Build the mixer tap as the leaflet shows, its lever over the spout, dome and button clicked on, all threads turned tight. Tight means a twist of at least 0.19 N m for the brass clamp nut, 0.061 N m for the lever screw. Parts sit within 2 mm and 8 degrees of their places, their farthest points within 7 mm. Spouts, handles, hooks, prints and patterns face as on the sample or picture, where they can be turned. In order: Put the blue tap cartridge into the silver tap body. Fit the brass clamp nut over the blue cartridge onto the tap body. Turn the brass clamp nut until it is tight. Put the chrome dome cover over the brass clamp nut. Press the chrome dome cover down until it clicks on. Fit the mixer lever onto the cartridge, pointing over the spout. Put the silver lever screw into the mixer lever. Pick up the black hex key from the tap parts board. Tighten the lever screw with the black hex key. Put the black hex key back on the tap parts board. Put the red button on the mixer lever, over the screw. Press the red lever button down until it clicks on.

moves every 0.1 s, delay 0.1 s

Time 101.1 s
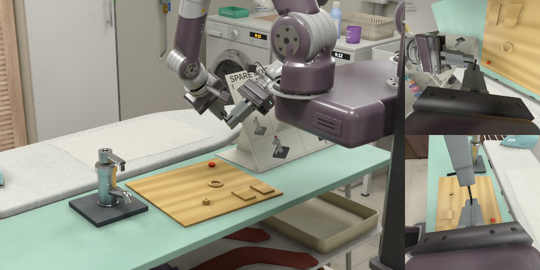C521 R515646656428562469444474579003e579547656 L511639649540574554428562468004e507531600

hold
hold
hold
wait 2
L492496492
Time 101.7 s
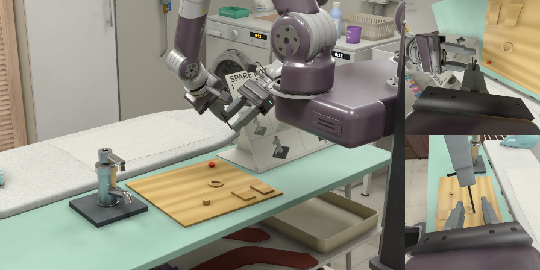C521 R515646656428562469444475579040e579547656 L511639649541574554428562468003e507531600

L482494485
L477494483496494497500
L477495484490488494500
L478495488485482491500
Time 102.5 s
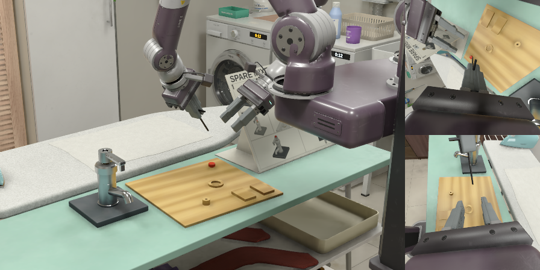C521 R515646656428562469444475579040e579547656 L494635639535581547458558431003e500526595

L479496491483472490500
L478496491483472491500
L478496491483471492500
L478496491484470493500
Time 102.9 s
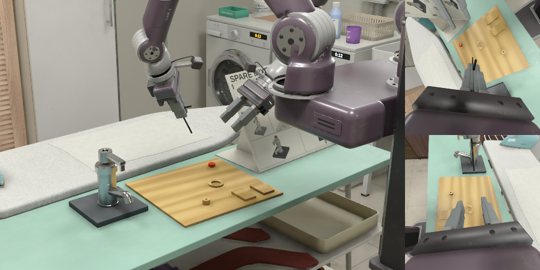C521 R515646656428563469444474579040e579547656 L484634635530587539500541409003e497523594

L478495491485470494500
L479495491486470494500
L479495491486469495500
L479496491486468495500
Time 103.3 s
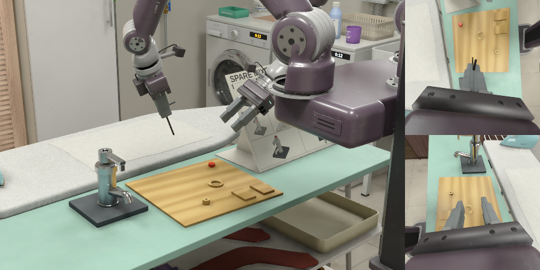C521 R515646656428563469444475579040e579547656 L474632631523592531544518412003e495522593

L478495491487468496500
L478495491488468497500
L478495490488468498500
L479496490489468499500
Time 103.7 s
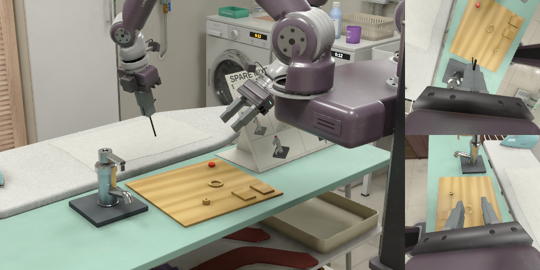C521 R515646656428563469444475579040e579547656 L463630628517596522581499441003e493522593

L478495491489467500500
L478495491490467500500
L478494491491467501500
L479495491491467502500
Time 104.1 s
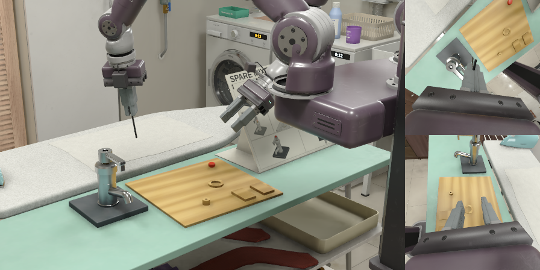C521 R515646656428563469444475579040e579547656 L453629623510599513599492487003e491523593

L479495491491467502500
L478498491492466503500
L479501492493469504500
L486508494496481503500
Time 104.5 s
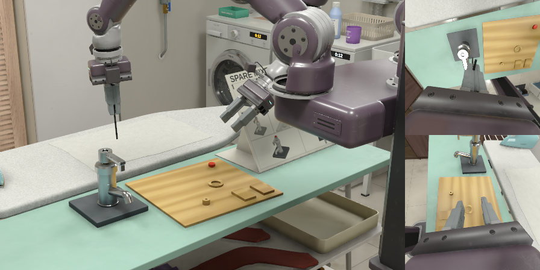C521 R515646656428563469444475579040e579547656 L442628619502600502590497543003e488527593

L492513496499493502500
L497512498500498501500
L501508499
L502504500
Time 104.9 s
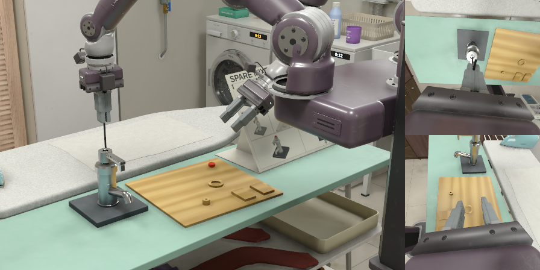C521 R515646656428563469444475579040e579547656 L438632618500600500585500553003e486530594

L502502500
hold
hold
hold
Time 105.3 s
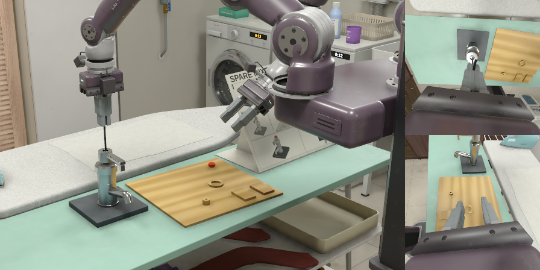C521 R515646656428563469444475579040e579547656 L438634618500600500584500554003e486531594

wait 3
L501499499
hold
L501500499
hold
hold
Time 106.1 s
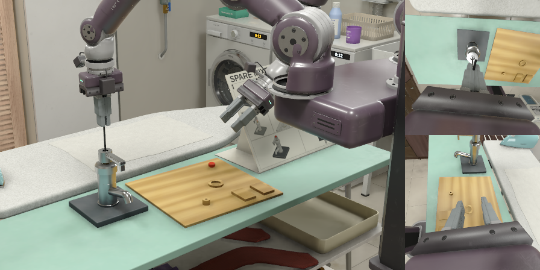C521 R515646656428563469444475579040e579547656 L438634617500600500584500554003e486532594

L502500499
L502501499
L502501500
L502500500
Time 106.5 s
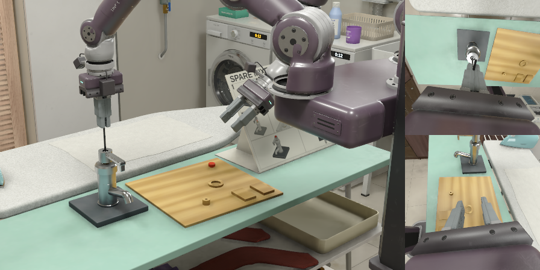C521 R515646656428563469444475579040e579547656 L438635617500600500584500554003e485532594

hold
hold
L502500499500512500500
L502500499500525500500
L501500499500538500500
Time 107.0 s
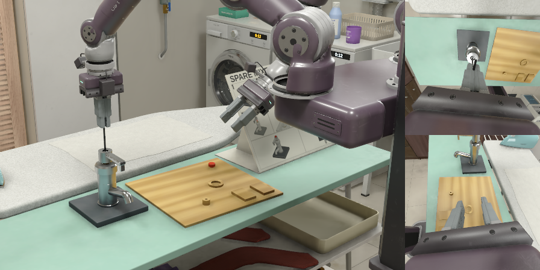C521 R515646656428563469444475579040e579547656 L438635617500600500590500543003e485532594

L501500500500548500500
L502500500500552500500
L502500499500552500500
L502500499500552500500
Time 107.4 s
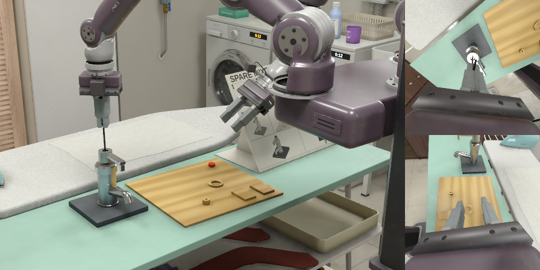C521 R515646656428563469444475579040e579547656 L438635617500600500597500474003e485532594

L502500500500552500500
L502500500500553500500
L502500500500553500500
L502500499500552500500
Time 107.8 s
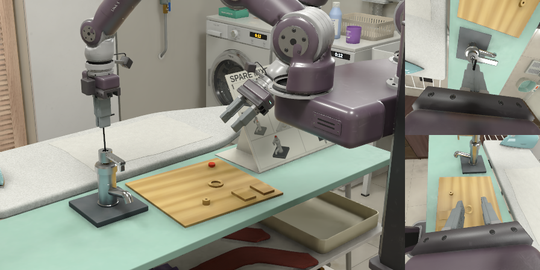C521 R515646656428563469444475579040e579547656 L437635618500600500558500419003e485532594

L502500499500552500500
L502500500500552500500
L502500500500552500500
L502500500499552500500
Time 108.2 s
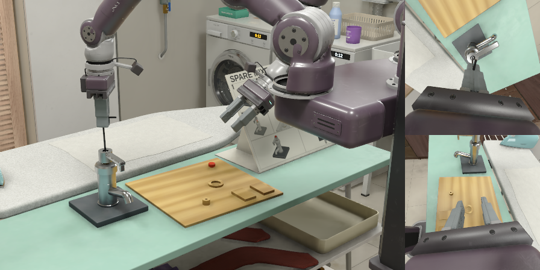C521 R515646656428563469444475579040e579547656 L437635618500600501483501401003e485532594

L502500499499553500500
L502500499500552500500
L502500499500552500500
L502500499500552500500
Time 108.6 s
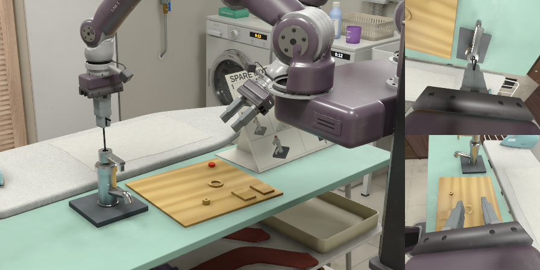C521 R515646656428563469444475579040e579547656 L437635618500600500418500442003e485532594

L502500499500552500500
L502500499499552501500
L502500499499552501500
L502500499500552500500
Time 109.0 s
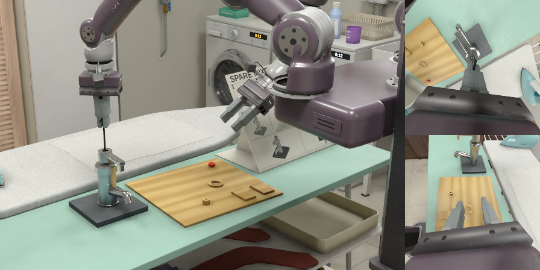C521 R515646656428563469444475579040e579547656 L438635618500600500401500517003e486532594

L502500499500552500500
L502500498500553501500
L502500498500552501500
L501500499500552500500
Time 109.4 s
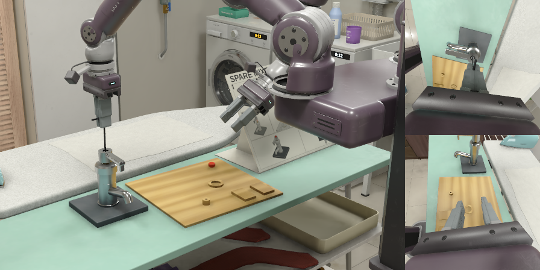C521 R515646656428563469444475579040e579547656 L438635618500600500451500587003e486532594

L501500499500551500500
L501500499500542501500
L501500499500530501500
L501500499500517500500
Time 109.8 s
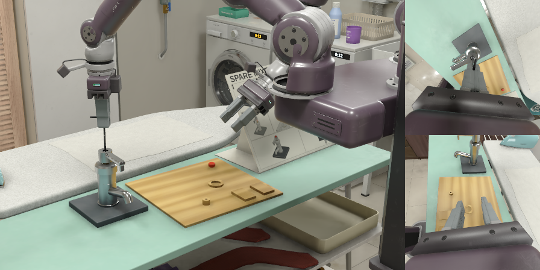C521 R515646656428563469444475579040e579547656 L438635618500600500512500599003e486532594

hold
hold
hold
L502498500500495501500
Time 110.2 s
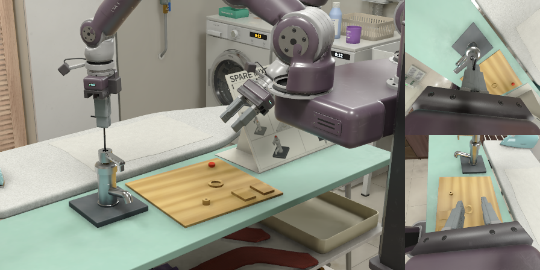C521 R515646656428563469444475579040e579547656 L438635617500600500527500596003e486533594

L502497500500492501500
L501495500500493500500
L501495499500494500500
L502497499500487500500
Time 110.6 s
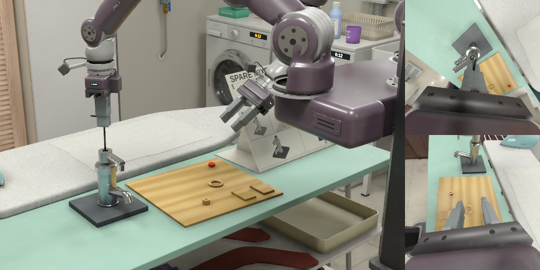C521 R515646656428563469444475579040e579547656 L438634618500600500519500598003e486532594

L502498500500476500500
L502498500500463500500
L501499500499452500500
L501499500499448500500
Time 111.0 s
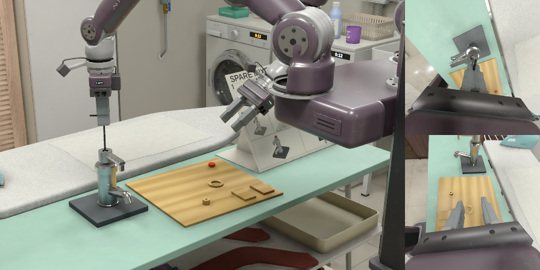C521 R515646656428563469444475579040e579547656 L438634617500600500484500599003e486531594

L502499500500447500500
L502498500500447500500
L501498500500448500500
L501499500500448500500
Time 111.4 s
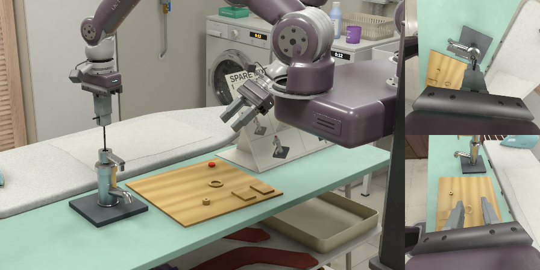C521 R515646656428563469444475579040e579547656 L438634618500600500418500557003e486532594

L501499500500447500500
L501499500500446500500
L502499500500447500500
L502498499500447500500
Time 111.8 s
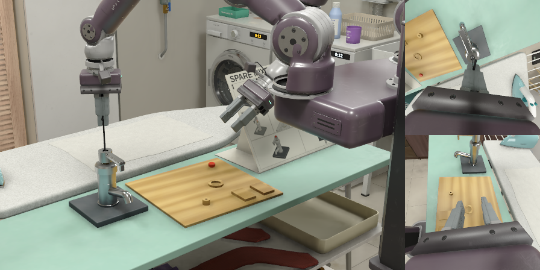C521 R515646656428563469444475579040e579547656 L438634618500600500402500481003e486532594

L501498499500447500500
L501499499500447499500
L501499500500447499500
L502499500500447500500
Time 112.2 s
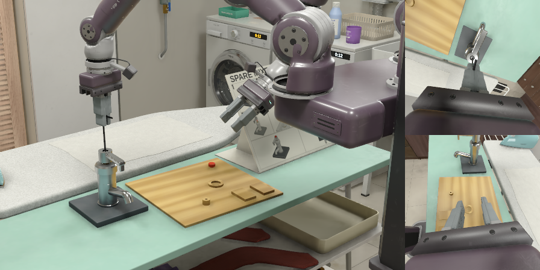C521 R515646656428563469444475579040e579547656 L437634617501600500454500411003e486532594

L502499499500447500500
L502498499500447500500
L502498499500447500500
L502499499500447500500
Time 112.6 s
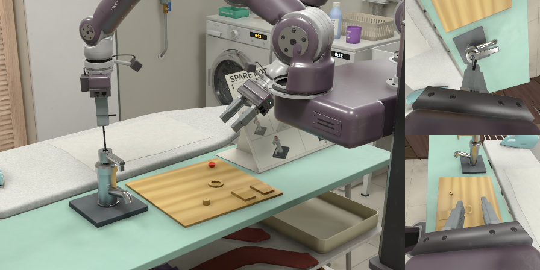C521 R515646656428563469444475579040e579547656 L437634617500600500522500402003e486532593

L502499499500447500500
L502498500499447500500
L502498500499447500500
L502499500500447500500
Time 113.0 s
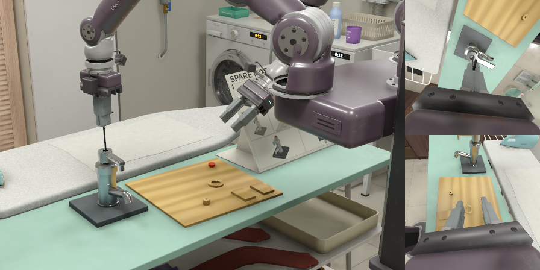C521 R515646656428563469444475579040e579547656 L438634617500600500586500448003e486532593

L502499500500448500500
L501499499500457500500
L501500499500470501500
L502500500500483501500
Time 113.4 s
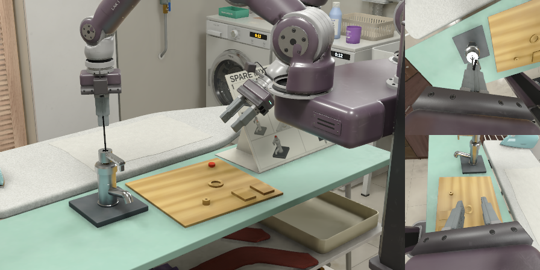C521 R515646656428563469444475579040e579547656 L438634617500600500597500524003e486532593

hold
L502499500
L501500500
L501501500500500500500
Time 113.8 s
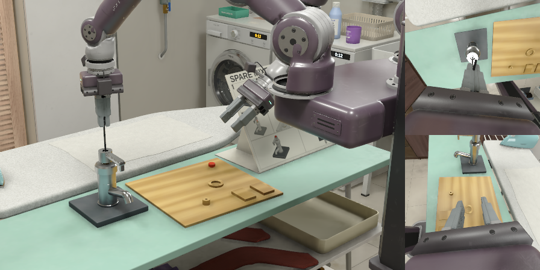C521 R515646656428563469444475579040e579547656 L438634617500600500594500534003e486532594

L501502499
hold
hold
L502500500500512500500
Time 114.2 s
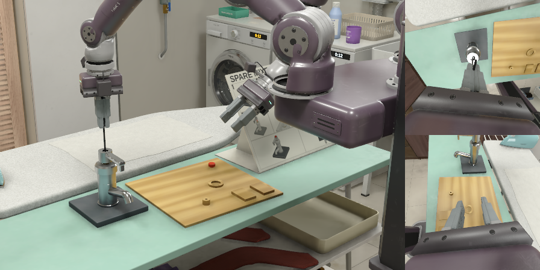C521 R515646656428563469444475579040e579547656 L438635617500600500594500534003e486533594

L502500500500525500500
L502500500500538500500
L502500499500549500500
L502500499500553500500
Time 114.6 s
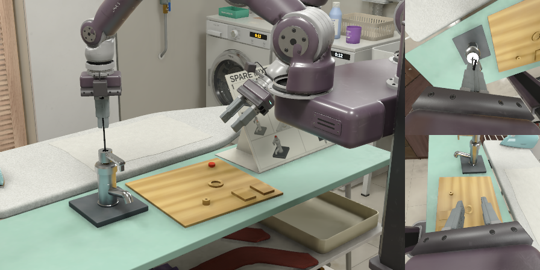C521 R515646656428563469444475579040e579547656 L438635617500600500600500500003e486533594

L501500500500554500500
L501500500500554500500
L502500500500554500500
L502500499500554500500
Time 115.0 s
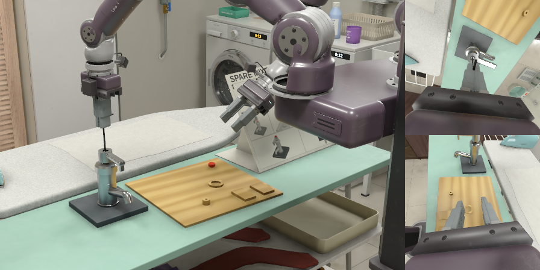C521 R515646656428563469444475579040e579547656 L437635617500600500562501422003e486533594

L502500499500555500500
L502500500500555500500
L502500500499554500500
L502500500499554500500
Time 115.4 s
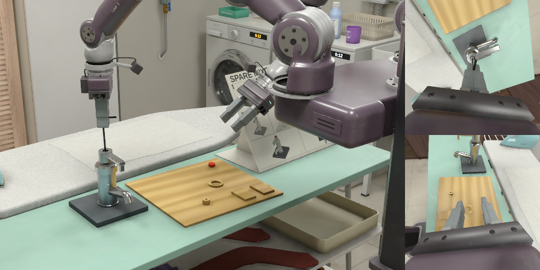C521 R515646656428563469444475579040e579547656 L437635618500600501495501400003e486533593

L502500499500555500500
L502500499500555500500
L502500499500554500500
L503500499500553500500
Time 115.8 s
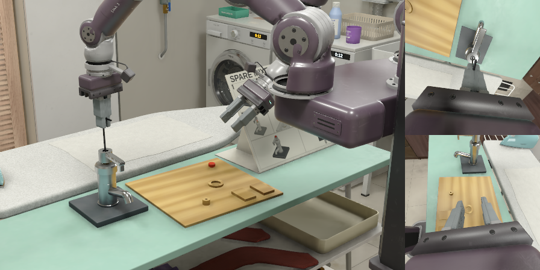C521 R515646656428563469444475579040e579547656 L437635618500600501423501436003e486533594

L503500499500554501500
L502500499499554501500
L502500499499554500500
L502500499499554500500
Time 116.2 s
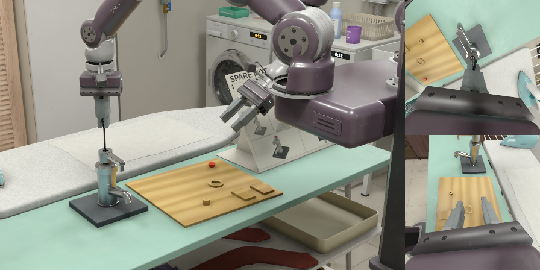C521 R515646656428563469444475579040e579547656 L438635618500600500402500521003e486533594

L502500499500554501500
L502500499500554501500
L501500498500554500500
L501500499500554500500
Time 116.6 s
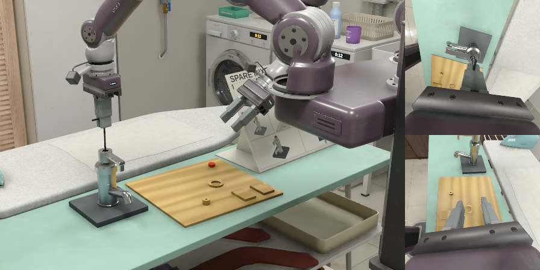C521 R515646656428563469444475579040e579547656 L438635618500600500441500580003e486533594

L501500499500552501500
L502500499500543501500
L501500499500531500500
L501500499500517500500
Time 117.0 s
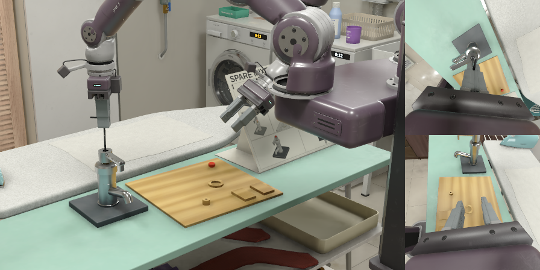C521 R515646656428563469444475579040e579547656 L438635618500600500511500599003e486533594

hold
hold
L502498499500496500500
L502496500500492500500
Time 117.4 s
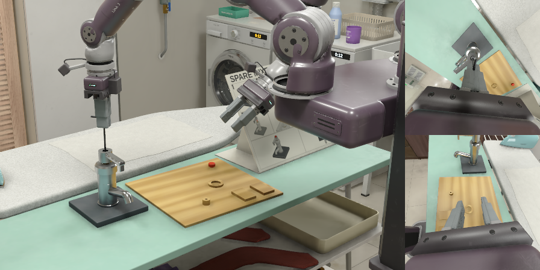C521 R515646656428563469444475579040e579547656 L438635617500600500526500597003e486533594

L501495500500493500500
L501496500500494500500
L502497499500486500500
L502498500499476500500
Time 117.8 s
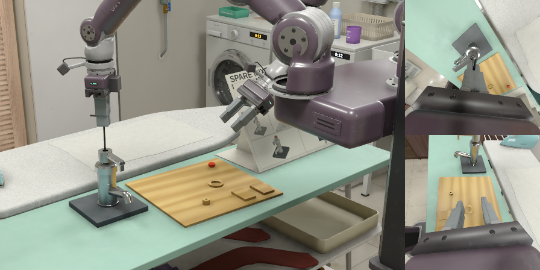C521 R515646656428563469444475579040e579547656 L438634617500600500516500599003e486533593

L502498500499463500500
L501498500500453500500
L501499500500448500500
L502499500500447500500
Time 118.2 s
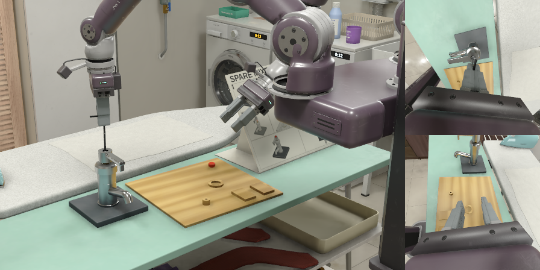C521 R515646656428563469444475579040e579547656 L438634618500600500465500594003e486532593

L502499500499447500500
L501498500499447500500
L501499500500447500500
L501499500500447500500
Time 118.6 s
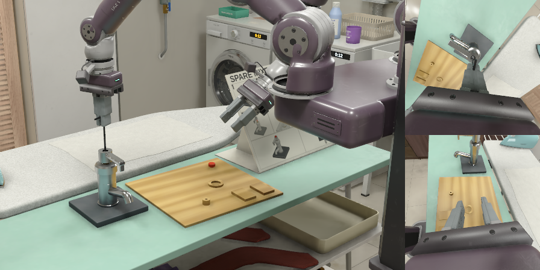C521 R515646656428563469444475579040e579547656 L438634618500600500408501539003e486533594

L501499499500448500500
L502498499500448500500
L502498500500447500500
L501499500500446500500
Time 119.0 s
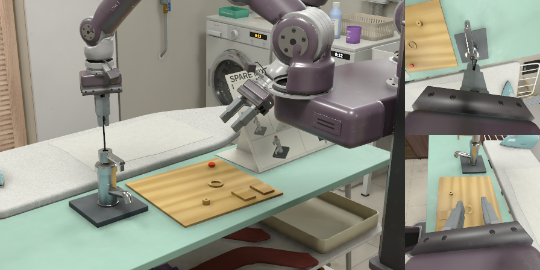C521 R515646656428563469444475579040e579547656 L438634618500600500407500462003e486533593

L501499500500447500500
L502499499500447500500
L502499499500447500500
L502498499500446500500
